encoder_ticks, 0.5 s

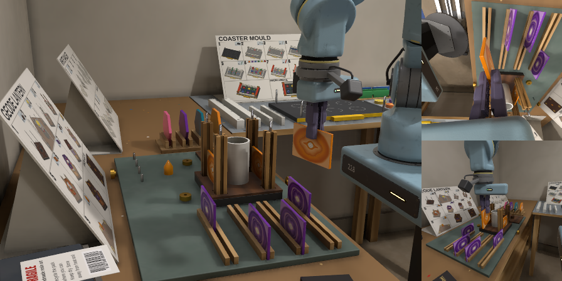R joints -54 24 -30 112 1 56 74, 443 230 198, 0 0 -100, 96 28 0, 4. Torso joints 530. Base. Camera 806 905 406, -25 -92 -29, -97 26 0
1430,2321,1705,3322,2063,2685,2890,4,530,0,0,2048

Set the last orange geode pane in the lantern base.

1628,2264,1798,3300,1959,2749,2357,0,530,0,0,2048
